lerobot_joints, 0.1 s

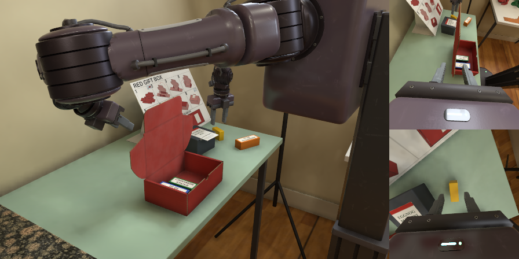R joints 76 45 -111 51 -55 8 125, 568 -443 85, 8 -4 -100, -40 -92 0, 49. L joints 77 66 -90 97 -48 34 45, 498 175 280, 4 -77 -64, -99 -10 6, 40. Torso joints 848. Base. Camera -161 763 632, 53 -75 -39, -81 -58 1
{"right_j1.pos": 76.0, "right_j2.pos": 44.5, "right_j3.pos": -110.9, "right_j4.pos": 50.5, "right_j5.pos": -55.2, "right_j6.pos": 7.8, "right_j7.pos": 125.2, "right_grip.pos": 45, "left_j1.pos": 77.1, "left_j2.pos": 65.8, "left_j3.pos": -89.9, "left_j4.pos": 96.9, "left_j5.pos": -48.1, "left_j6.pos": 34.2, "left_j7.pos": 45.4, "left_grip.pos": 37, "t1.pos": 847.9, "forward.pos": 0.0, "left.pos": 0.0, "turn_left.pos": 0.0}

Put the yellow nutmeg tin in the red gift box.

{"right_j1.pos": 74.9, "right_j2.pos": 43.7, "right_j3.pos": -110.8, "right_j4.pos": 49.2, "right_j5.pos": -54.4, "right_j6.pos": 8.0, "right_j7.pos": 125.0, "right_grip.pos": 45, "left_j1.pos": 77.1, "left_j2.pos": 65.7, "left_j3.pos": -89.9, "left_j4.pos": 96.8, "left_j5.pos": -48.1, "left_j6.pos": 34.2, "left_j7.pos": 45.4, "left_grip.pos": 37, "t1.pos": 847.9, "forward.pos": 0.0, "left.pos": 0.1, "turn_left.pos": 0.0}
